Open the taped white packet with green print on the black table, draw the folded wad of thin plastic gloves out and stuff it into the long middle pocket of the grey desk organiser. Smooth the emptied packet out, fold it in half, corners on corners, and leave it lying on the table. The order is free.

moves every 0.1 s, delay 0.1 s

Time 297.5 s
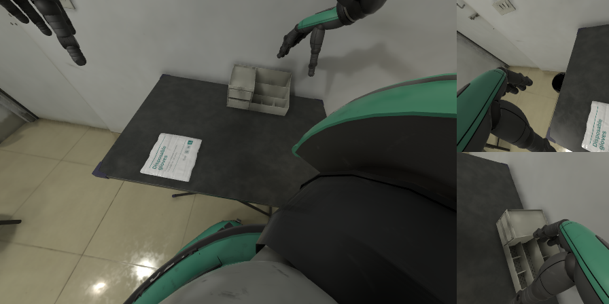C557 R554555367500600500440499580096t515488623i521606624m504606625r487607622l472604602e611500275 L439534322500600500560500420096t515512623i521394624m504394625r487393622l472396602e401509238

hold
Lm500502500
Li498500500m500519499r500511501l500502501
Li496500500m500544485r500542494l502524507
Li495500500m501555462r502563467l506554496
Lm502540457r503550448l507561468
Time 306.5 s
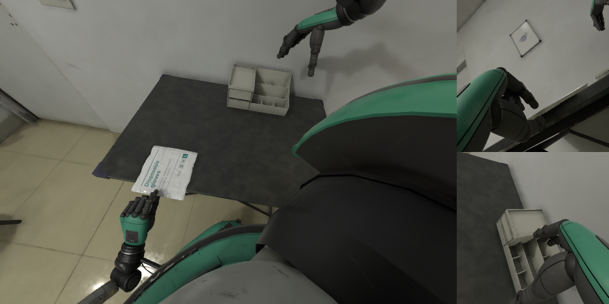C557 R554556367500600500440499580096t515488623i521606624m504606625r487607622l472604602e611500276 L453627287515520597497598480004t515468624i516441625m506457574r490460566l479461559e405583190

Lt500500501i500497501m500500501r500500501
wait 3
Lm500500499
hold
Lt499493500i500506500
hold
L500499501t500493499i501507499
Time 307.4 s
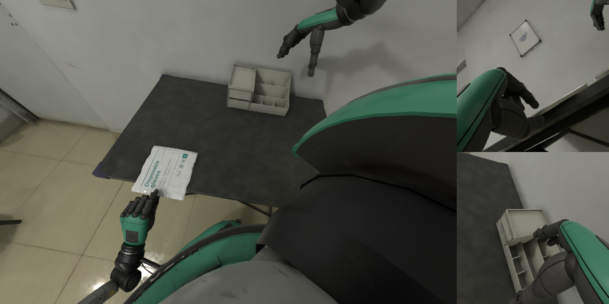C557 R554556367500600500440499580096t515488623i521606624m504606625r487607622l472604602e611500276 L453627287515520597497598480000t515463625i516443626m506457574r490460566l479461560e405583190

Lt500494499i501507499
Lt500495500i501506499
hold
L500500500t500493499i501506498
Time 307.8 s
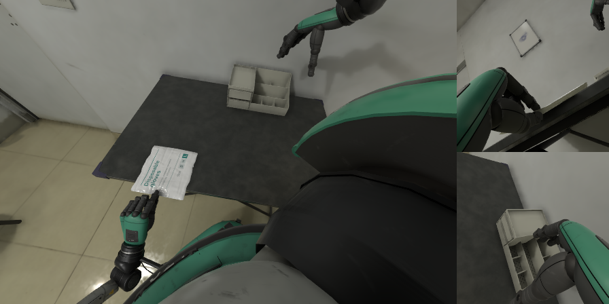C557 R554556367500600500440499580096t515488623i521606624m504606625r487607622l472604602e611500276 L453627287515520597497598480000t515460625i516446626m506457574r490460566l479461560e405583191

Lt500493499
Lt501495498i501505498
Lt501490496i501511496m500500498r500500498l500499498
Lt502485494i503517494m500500497r500500497l501500497
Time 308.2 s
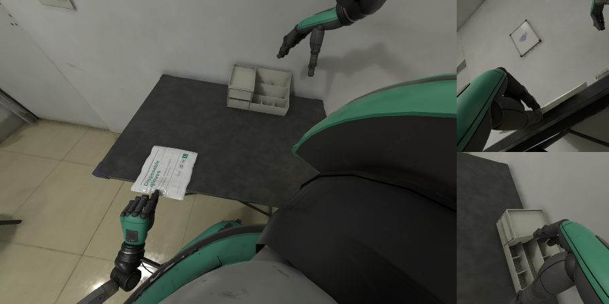C557 R554556367500600500440499580096t515488623i521606624m504606625r487607622l472604602e611500276 L453627287515520597497598480000t514460625i516446626m506457574r490460566l478461559e405583191

Lt502482493i503517493m500500497r500500497l501499497
Lm500500497r500500497l501499497
Lm500500497r500500497
Rm500497500 Li503517494m500500497r500500497l500500498
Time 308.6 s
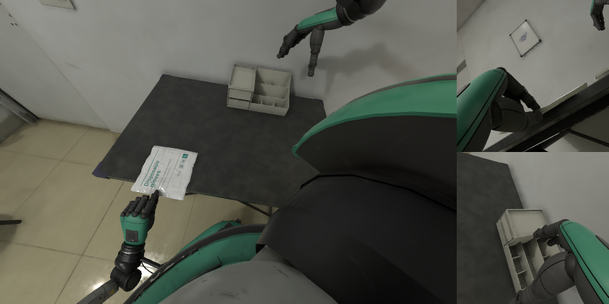C557 R554556367500600500440499580096t515488623i521606624m504606625r487607622l472604602e611500276 L453627287515520597497598480000t514460625i516446626m506457570r490460562l479460556e405583191

Ri498500500m500480498r500487501l500497502 Lm500500497r500500497l500500498
Ri496500500m501453483r500460494l502476507 Lm500500497l500500498
Ri495500500m502445459r502440468l506444494 Lm500500497r500499497l500499498
Rm502462455r503450451l507440465 Lm500500497l500499498
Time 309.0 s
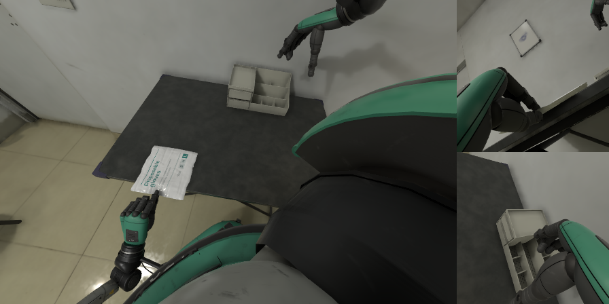C557 R554556367500600500440499580079t515488623i517606624m505558606r487563613l474574609e611500276 L453627287515520597497598480000t515460625i516447626m506457566r490460559l479460553e405583191

Ri498500500m501486468r503477455l504464454 Lm500499498
Rl501492468 Lm500499498r500499499l500499499
Rl500501486 Lm500499499l500499499
Rt500501500i500499500r500500497l501501494 Lr500499499
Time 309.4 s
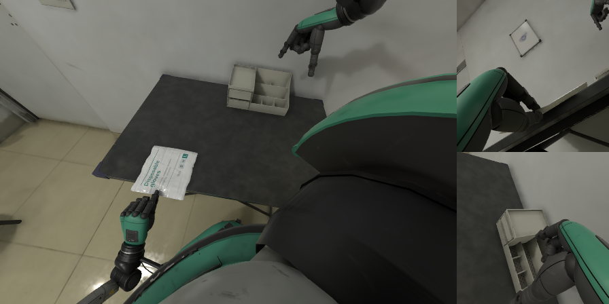C557 R554556367500600500440499580072t515488623i515605624m506544575r490540568l478539563e611500276 L453627287515520597497598480000t515460625i516447626m506455563r490459557l478458551e405583191

Rt500506501i500493501 L500495502496500501500r499499499
Rt500511501i500488501 L501487503490500501500r499499499
Rt500515501i500485501 L501481504486500502500
Rt500513500i500486500 L501480504485500502500
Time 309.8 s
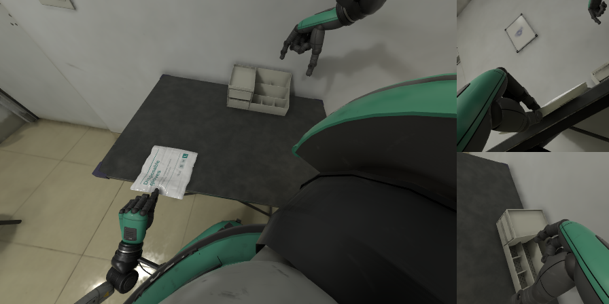C557 R554556367500600500440499580054t515499624i516593625m506544575r490540567l479539559e611500276 L453623288514532594495595469000t515460625i516447626m506455563r490458556l478458551e402578187

Rt500512500i500487500 L500480506485500502500r500499500
Rt500513500i500488500 L501479507484500502500
Rt500504500i500498500 L501476510483500501500
Rt500512499i500490499m501500498r500501498l500500499 L502473512482499501500
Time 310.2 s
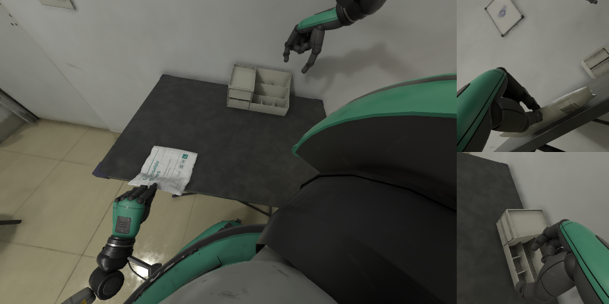C557 R554556367500600500440499580033t515513624i516578625m506544574r490540567l479539559e611500276 L453616291513552584493585448000t515460625i516447626m506455563r490457556l478458551e397570182

Rt500501500i500497500m501500500r500500499l500500501 L502471513482499500500
Rt500503500i500497500l500500501 L503471514482499499500e490485506
Rt500503500i500497500m500500501 L503470515482499499500e486481518
Rt501515498i501486498m500500498r500501498l500500498 L503471516482499499500e483476527
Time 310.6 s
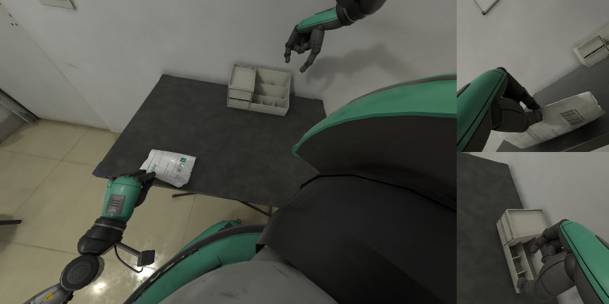C557 R554556367500600500440499580027t515517624i515574625m507544574r490540566l479539560e611500276 L454606296513569571494572431000t514460625i516447626m506455563r490457556l478458551e394566181

Rt500502500i499500500m499500500r500500501l500500499 L502472516481499499500
Ri499505501r500500501 L502473516481497498500
Rm500500501l500500501 L503475515482495497500
L504478515486493495500
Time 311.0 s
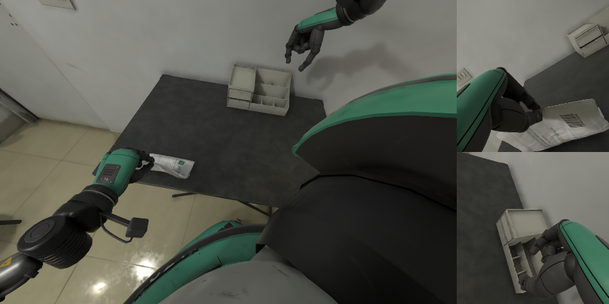C557 R554556367500600500440499580022t515521624i515573625m506544574r490540566l479539559e611500276 L455595301512584553498553415000t514460625i516447626m506455563r490457556l478458551e388556193

L503482515489490493500
L503485514491487492500
L503486514493485492500e504497532
L503486515494485492500
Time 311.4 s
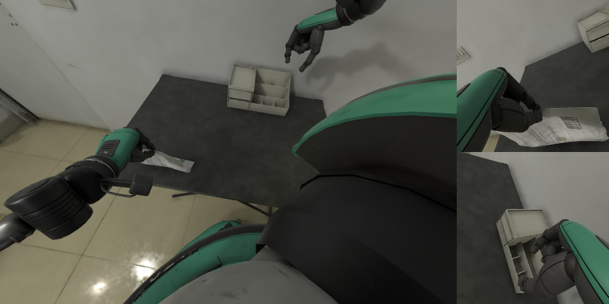C557 R554556367500600500440500580024t515520624i515574626m506544574r490540566l479539560e611500276 L457588308514590541518538409000t514460625i516447626m506455563r490457556l478458551e388552210

L503486515494485492500
L502486515494485492500
L503486514494485492500
L503486515494485492500
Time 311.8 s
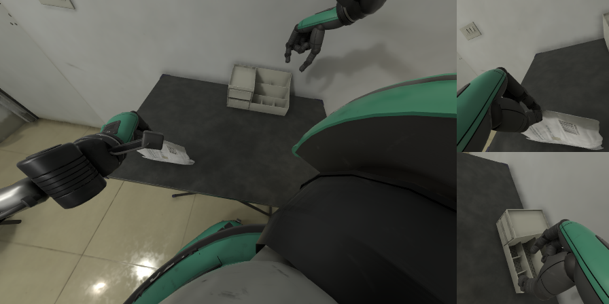C557 R554555367500600500440499580024t515520624i515574626m506544574r490540566l479539560e611500276 L458582313517592536540527413000t514460625i516447626m506455563r490457556l478458551e391552221

L503486515494485492500
L502486515494485493500
L503486514494485492500
L504488514494485492500e514493526
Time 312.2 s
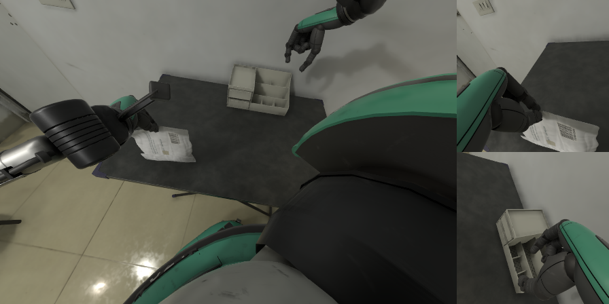C557 R554555367500600500440499580024t515520624i515574626m506544574r490540566l479539560e611500276 L459577319520593532560514421000t514460625i516447626m506455563r490457556l478458551e397551233

L505490513494485491500e513489525
L507493513493486491500e515492524
R500500499 L509497512493486490500e517499522
R498500498500499500500 L511499511493486489500
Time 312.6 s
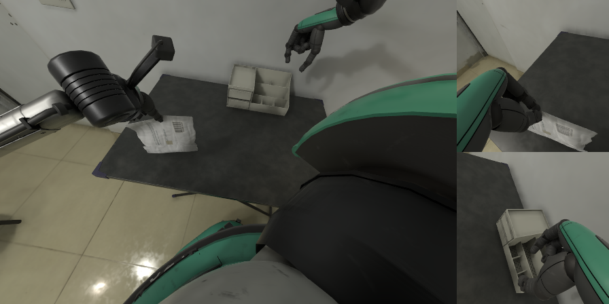C557 R554556367500600500440499580024t515520624i515574626m506544574r490540566l479539560e611500276 L462574324526592528575498434000t514460625i516447626m506455563r490457556l478458551e403549242

R495503496500497500500 L511501511492486489500
R491506494500495500500 L512502510492487489500
R488508492500494500500 L512502511492487489500e516496517
R485510489500492500500 L511502510493486489500e512489515
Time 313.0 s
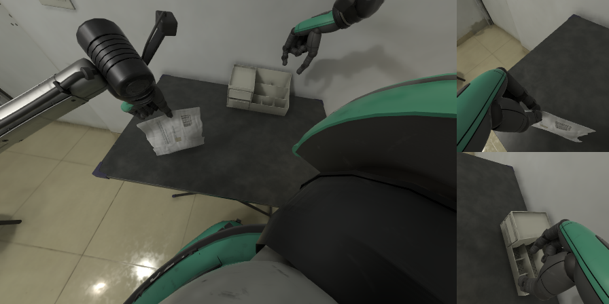C557 R551558365500600500436500576024t515520624i515574626m506544574r490540566l479539560e612501276 L467575328536590523585479451000t514460625i516447626m506455563r490457556l478458551e410550249

R482510487500491500500 L511500511493486489500e511485514
R481511487500491500500 L511501510492486488500e512487513
R482511488500491500500 L512501510492487488500e512487512
R482512488500490500500 L511502510492487488500e512490511
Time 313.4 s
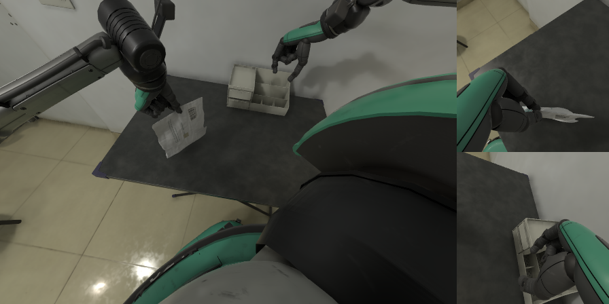C557 R544562360500600500427500568024t515520624i515574626m506544574r490540566l479539560e612503277 L472576332546586521587461471000t514460625i516447626m506455563r490457556l478458551e415544255

R482512487500490500500 L511501511493487489500e514495511
R482512487500491500500 L511502510493486489500
R482511487500491500500 L512502509493486489500
R482511488500491501500 L512502509492486488500e515498509
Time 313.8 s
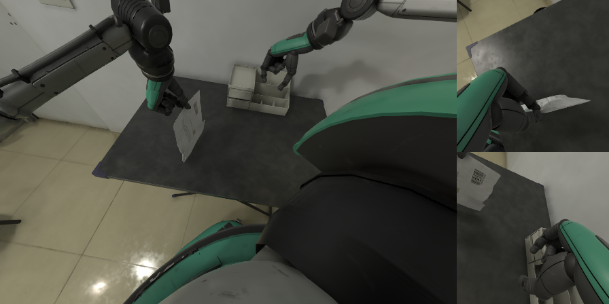C557 R537567355500600501418500558024t515520624i515574626m506544574r490540566l479539560e612505280 L478576336554581522584446492000t514460625i516447626m506455563r490457556l478458551e421544259

R482512487499490501500 L512502510492487488500e513491508
R482512488499491500500 L511501510493487488500e510489507
R482512487500491500500 L511503509493487489500e510491506
R481511487500491500500 L509507508493488490500e509494506
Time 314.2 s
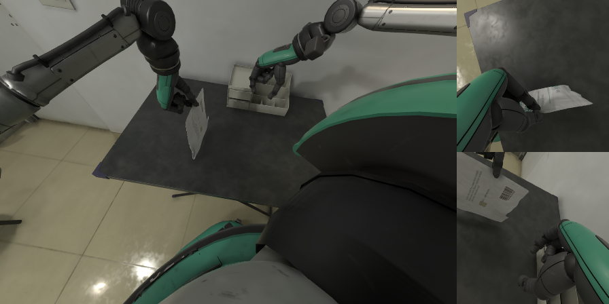C557 R530572350500600500412500547024t515520624i515574626m506544574r490540566l479539560e612507284 L483577340563574525573433514000t513460625i516447626m506455563r490457556l478458551e425541262

R481511487500490500500 L506512507494490491500e505496503
R481512488500490499500 L500519504497493493500e497500499
R480513490500490499500 L492522501499495494500e490505494
R477514491500490498500 L482523497500498495500e484514490
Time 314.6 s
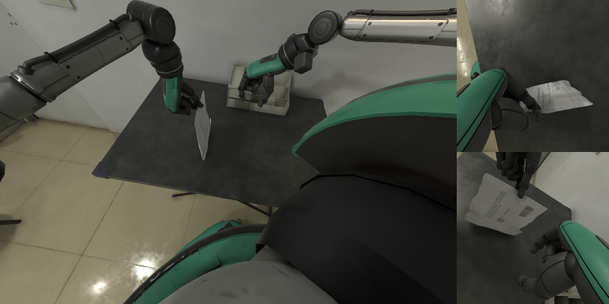C557 R522577345501600500406501534024t515520624i515574626m506544574r490540566l479539560e611511290 L483584343567569528564427525000t513460625i516447626m506455563r490457556l478458551e425540262

R475515491500490497500 L475522495501500496500
R473516492499490496500 L470520494501500496500
R473516494499490496500 L467517494502500496500
R472516494500489496500 L466518493502500495500
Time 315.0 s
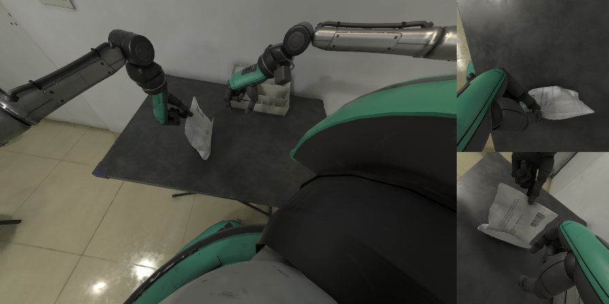C557 R512583342506600499402506520024t515520624i515574626m506544574r490540566l479539560e607519302 L472592341571564530559423524000t513460625i516447626m506455563r490457556l478458551e417547256

R472516493500489496500 L466521493503500493500
R472516493500489496500 L466523493503500492500
R473517493500490496500 L465524493504500491500
R473517493500489496500 L466526493504500491500
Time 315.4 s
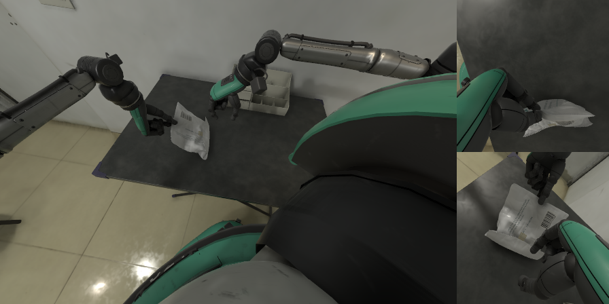C557 R501590340511599501401511505024t515520624i515574626m506544574r490540566l479539560e599535313 L459600338577555532551416521000t513460625i516447626m506455563r490457556l478458551e409554246

R472517493500489496500 L467527493504500491500e487516478
R472516493500489495500 L470527494504500491500e491514481
R472516493500490495500 L471526495504500491500
R473517493500489496500 L473525495504500491500
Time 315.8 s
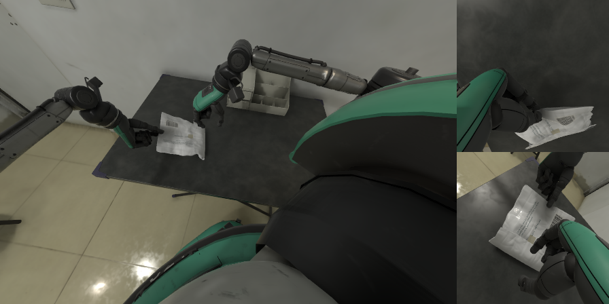C557 R490597337518598502402518491024t515520624i515574626m506544574r490540566l479539560e586550321 L447611336584543535539410516000t513460625i516447626m506455563r490457556l478458551e405561238

R476515494500490497500 L474523495503500492500
R486509496500494498500 L477521495503500493500
R495502498 L481518496503500494500
L489510497
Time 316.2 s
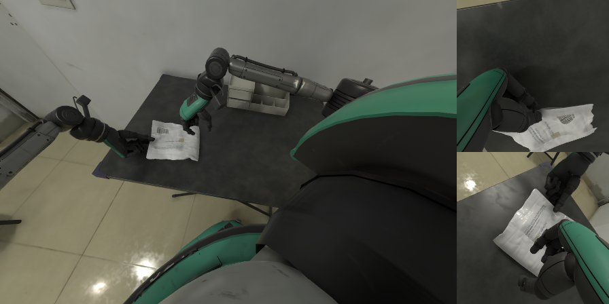C557 R484601335521598504404521482024t515520624i515574626m506544574r490540566l479539560e578556323 L437620334588532536530405512000t513460625i516447626m506455563r490457556l478458551e405566234

hold
L500499500500500500500
R500500500
hold
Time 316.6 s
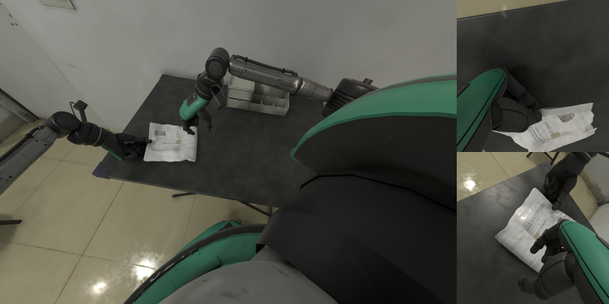C557 R484601335520598504404521482024t515520624i515574626m506544574r490540566l479539560e578556323 L436620334588531536529405512000t513460625i516447626m506455563r490457556l478458551e405566234

hold
hold
hold
hold
hold
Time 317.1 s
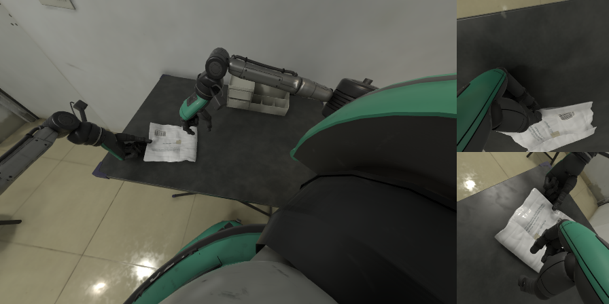C557 R484601335520598504404521482024t515520624i515574626m506544574r490540566l479539560e578556323 L436620334588531536529405512000t513460625i516447626m506455563r490457556l478458551e405566234

hold
R486508495501500494500t500504500i500495500
R471516490502500488500i501495499
R461521487503500485500t501514498i502486497m500500498r500500498l500500498
R461521488504500485500t499500500i500499500m500500501r499500500l501500500
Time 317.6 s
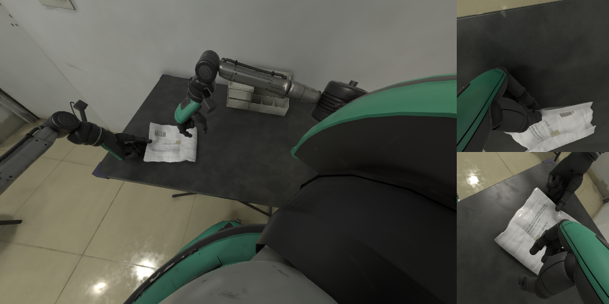C557 R477605333530595505406531482018t515523624i516570625m506544574r490540566l479539560e564562327 L436620334588531536529405512000t513460625i516447626m506455563r490457556l478458551e405566234

R463522487503500485500t500507499i500493499m500500499r500500499l500500499
R466521488503500487500t500496501i499505501m500500501r500500501l500500501e444507501
R479519492502500492500t500497501
R494518497
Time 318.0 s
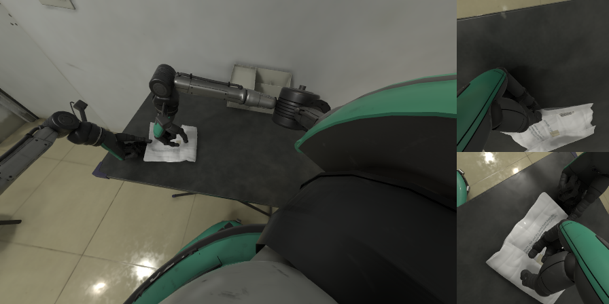C557 R463613328548587508414549484012t515527624i516566625m507544574r490540566l478539559e543565327 L436620334588531536529405512000t513460625i516447626m506455563r490457556l478458551e405566234

R503517500
R506516501
R509510502
R513505502
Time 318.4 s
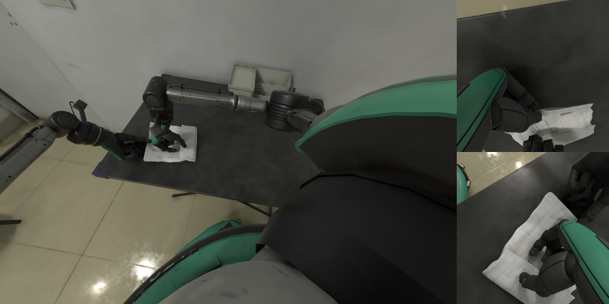C557 R464620328549587509415550484017t515524625i515569625m507544574r490540566l478539559e545567326 L436620334588531536529405512000t513460625i516447626m506455563r490457556l478458551e405566234

R515500503
R515498502
R512494502
R507491501
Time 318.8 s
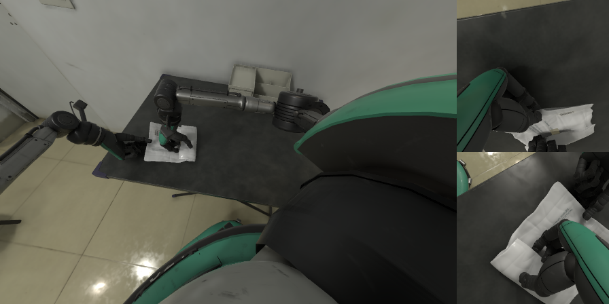C557 R470620329548587509414549484017t515524625i515570625m507544574r490540566l478539559e551566326 L436620334588531536529405512000t513460625i516447626m506455563r490457556l478458551e405566234

R503493500500500499500
hold
hold
hold
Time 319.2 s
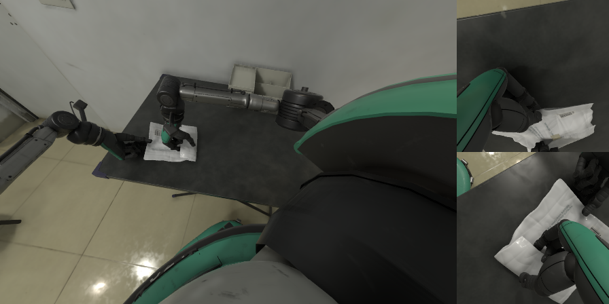C557 R471618330549587509415550484017t515524625i515570625m507544574r490540566l478539559e551566327 L436620334588531536529405512000t513460625i516447626m506455563r490457556l478458551e405566234

R499499500t500507500i500496500
R498499500
R497499500t500506500i500496500
R497499499t500505500i500496500
R497499499t500505500i500496500
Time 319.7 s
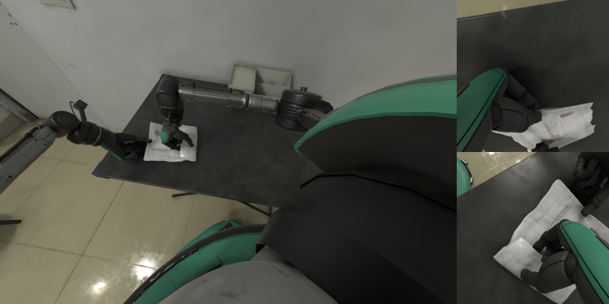C557 R470618330549587509415550484008t515531625i515566625m507544574r490540566l478539559e550566327 L436620334588531536529405512000t513460625i516447626m506455563r490457556l478458551e405566234

R497499499t500505500i500496500
R497499499t500505499i500495500
R497499499t500505499i500495500
Rt500505500i501495500
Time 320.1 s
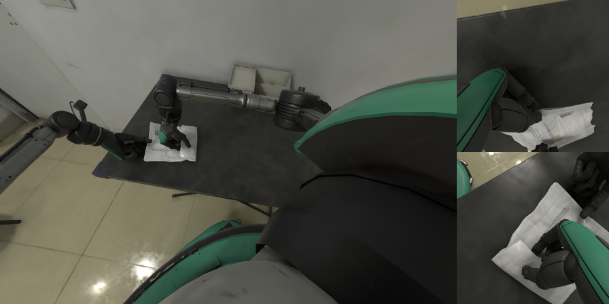C557 R469617329549587509415550484000t515537624i516560625m507544574r490540566l478539559e549566327 L436620334588531536529405512000t513460625i516447626m506455563r490457556l478458551e405566234

R498500500i501495500
Rt500503500i501495500
Rt499505500i500495500
Rt499506500i500494500
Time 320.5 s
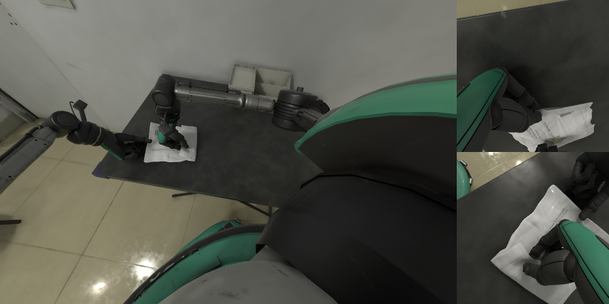C557 R468617329549587509415550484000t515541625i516556626m507544574r490540566l478539559e548566327 L436620334588531536529405512000t513460625i516447626m506455563r490457556l478458551e405566234

Ri501493498
Rt500506499
Rt501511497i502489497m500500499r500500499
Rt502518494i503485495m500500497r500500497l501500497
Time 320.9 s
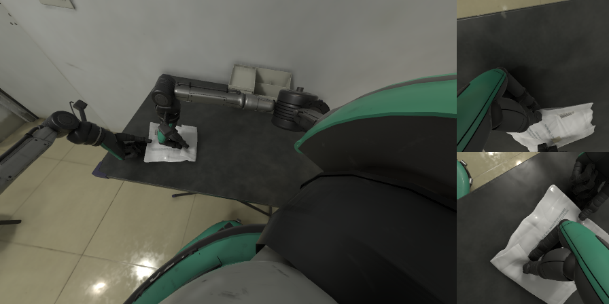C557 R468617329549587509415550484000t514539626i517552626m506544574r490540566l478539559e548566327 L436620334588531536529405512000t513460625i516447626m506455563r490457556l478458551e405566234

Rt502523492i503482492
Ri502481492m500500497r500500497
Rm500500497r500500497l501500498
Rm500500497r500500497l501500498
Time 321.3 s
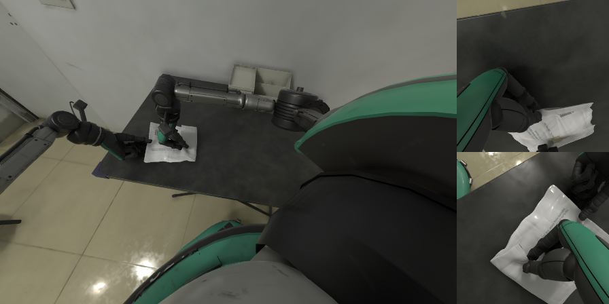C557 R468617329549587509415550484000t515541626i518553626m507544570r490540563l479539557e548566327 L436620334588531536529405512000t513460625i516447626m506455563r490457556l478458551e405566234

R501498500500500501500t502521493m500500497r500500497l500500498
R504496501499500505500m500500497r500500497l500500498
R507493502498500510500m500500497l500500498
R509492503498500512500m500500497r500501498l500501498
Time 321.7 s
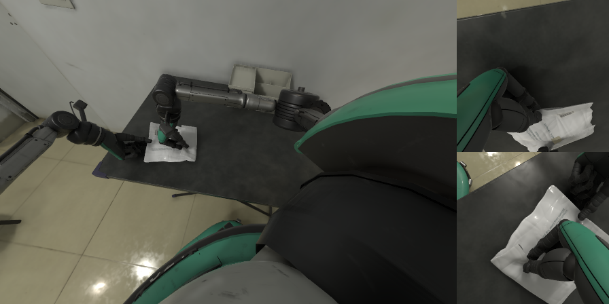C557 R469617330546589508413546484000t515541626i518553626m507544566r490540559l479539554e553566327 L436620334588531536529405512000t513460625i516447626m506455563r490457556l478458551e405566234

R510492502498500513500m500500497
R510493502497500513500m500501498r499501499l500501499
R511494503497500514500r499501499l500501499
R512495503497500514500m500501499
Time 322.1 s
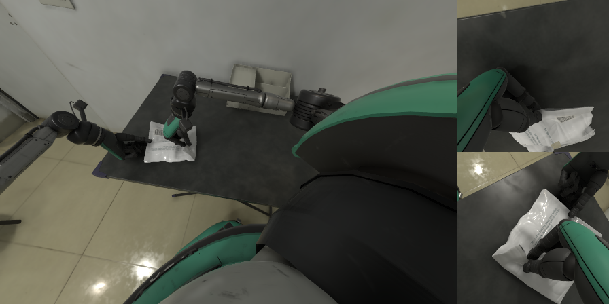C557 R472614330529596505406529483000t515541626i518553626m507545563r490541557l479541552e566564325 L436620334588531536529405512000t513460625i516447626m506455563r490457556l478458551e405566234

R512496503497500514500r500501499l500501499
R512497503497500514500r500501499
R512498503497500514500r500502499
R513500502497500515500
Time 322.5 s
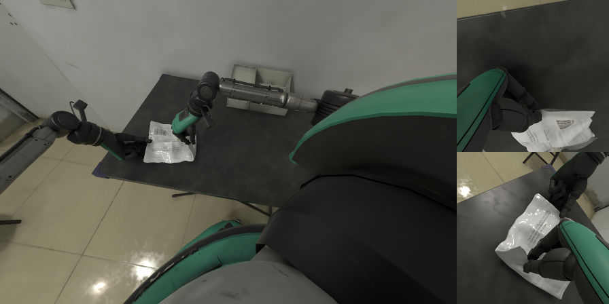C557 R476612332509600502402510482000t514541626i518553626m507545563r490542556l478542551e579561321 L436620334588531536529405512000t513460625i516447626m506455563r490457556l478458551e405566234

R513501502497500515500
R513503502497500515500
R512504503497500515500
R512506503497500516500
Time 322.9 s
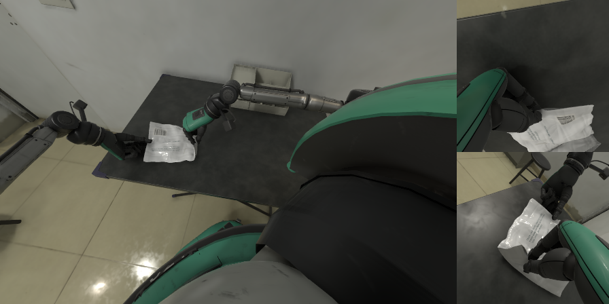C557 R480613332491600498402491481000t514541626i518553626m507545563r490543556l478542551e587557318 L436620334588531536529405512000t513460625i516447626m506455563r490457556l478458551e405566234

R512507502497500517500
R512509502496500518500
R512510502496500518500
R511512502496500519500
